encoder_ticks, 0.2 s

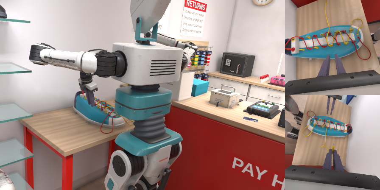R joints 114 66 -97 103 109 -79 -61, 491 -273 1097, 26 32 -91, 95 10 30, 7. L joints 92 36 -107 110 79 -53 -8, 455 51 888, 18 -33 -93, -98 -10 -16, 20. Torso joints 384. Base. Camera -769 788 1357, 70 -67 -26, -67 -74 10
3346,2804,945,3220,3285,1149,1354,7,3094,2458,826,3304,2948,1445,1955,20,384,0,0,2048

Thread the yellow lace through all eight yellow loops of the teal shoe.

3310,2812,899,3237,3267,1192,1348,0,3096,2459,827,3305,2950,1443,1954,20,382,0,0,2048
